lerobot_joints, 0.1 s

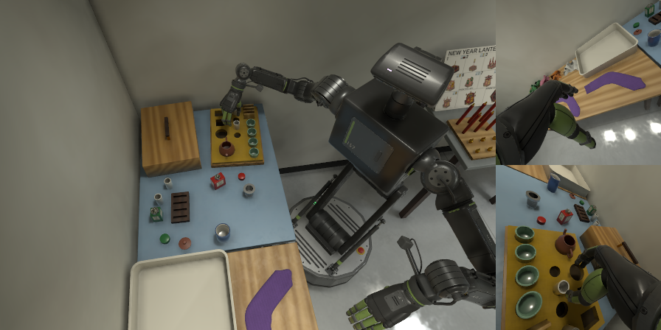R joints -28 37 62 98 77 -89 -52, 231 -570 114, 1 3 -100, 96 29 2, 57, tips 15 10 124, 24 82 125, 7 83 125, -10 40 64, -22 40 57. L joints 47 69 -16 117 78 -91 17, 434 337 344, -1 1 -100, -96 29 1, 96, tips 15 12 123, 21 -106 124, 4 -106 125, -13 -107 122, -28 -104 102. Torso joints 461. Base. Camera 773 257 1236, -33 -43 -84, -80 60 0
{"right_j1.pos": -28.5, "right_j2.pos": 36.9, "right_j3.pos": 62.4, "right_j4.pos": 97.9, "right_j5.pos": 77.3, "right_j6.pos": -88.6, "right_j7.pos": -52.2, "right_grip.pos": 59, "right_thumb_x.pos": 15.5, "right_thumb_y.pos": 10.4, "right_thumb_z.pos": 124.3, "right_index_x.pos": 23.8, "right_index_y.pos": 82.3, "right_index_z.pos": 125.3, "right_middle_x.pos": 6.7, "right_middle_y.pos": 82.8, "right_middle_z.pos": 124.8, "right_ring_x.pos": -10.0, "right_ring_y.pos": 39.7, "right_ring_z.pos": 63.8, "right_little_x.pos": -21.7, "right_little_y.pos": 39.6, "right_little_z.pos": 57.0, "left_j1.pos": 46.7, "left_j2.pos": 68.7, "left_j3.pos": -16.0, "left_j4.pos": 116.7, "left_j5.pos": 77.8, "left_j6.pos": -91.0, "left_j7.pos": 17.4, "left_grip.pos": 100, "left_thumb_x.pos": 15.0, "left_thumb_y.pos": 12.0, "left_thumb_z.pos": 123.1, "left_index_x.pos": 21.1, "left_index_y.pos": -105.6, "left_index_z.pos": 124.2, "left_middle_x.pos": 4.0, "left_middle_y.pos": -106.2, "left_middle_z.pos": 125.3, "left_ring_x.pos": -12.5, "left_ring_y.pos": -106.9, "left_ring_z.pos": 121.5, "left_little_x.pos": -28.1, "left_little_y.pos": -104.4, "left_little_z.pos": 102.2, "t1.pos": 460.7, "forward.pos": 0.0, "left.pos": 0.0, "turn_left.pos": 0.0}

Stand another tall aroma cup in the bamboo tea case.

{"right_j1.pos": -22.5, "right_j2.pos": 40.5, "right_j3.pos": 54.8, "right_j4.pos": 99.3, "right_j5.pos": 72.2, "right_j6.pos": -84.9, "right_j7.pos": -40.6, "right_grip.pos": 60, "right_thumb_x.pos": 15.5, "right_thumb_y.pos": 9.8, "right_thumb_z.pos": 124.3, "right_index_x.pos": 23.8, "right_index_y.pos": 83.0, "right_index_z.pos": 125.3, "right_middle_x.pos": 6.6, "right_middle_y.pos": 83.4, "right_middle_z.pos": 124.8, "right_ring_x.pos": -10.0, "right_ring_y.pos": 40.1, "right_ring_z.pos": 65.6, "right_little_x.pos": -21.7, "right_little_y.pos": 39.8, "right_little_z.pos": 57.7, "left_j1.pos": 46.7, "left_j2.pos": 68.7, "left_j3.pos": -16.0, "left_j4.pos": 116.7, "left_j5.pos": 77.7, "left_j6.pos": -90.9, "left_j7.pos": 17.4, "left_grip.pos": 100, "left_thumb_x.pos": 15.0, "left_thumb_y.pos": 11.9, "left_thumb_z.pos": 123.1, "left_index_x.pos": 21.1, "left_index_y.pos": -105.6, "left_index_z.pos": 124.2, "left_middle_x.pos": 3.9, "left_middle_y.pos": -106.2, "left_middle_z.pos": 125.3, "left_ring_x.pos": -12.6, "left_ring_y.pos": -106.9, "left_ring_z.pos": 121.5, "left_little_x.pos": -28.2, "left_little_y.pos": -104.4, "left_little_z.pos": 102.2, "t1.pos": 460.7, "forward.pos": 0.0, "left.pos": -0.1, "turn_left.pos": 0.0}
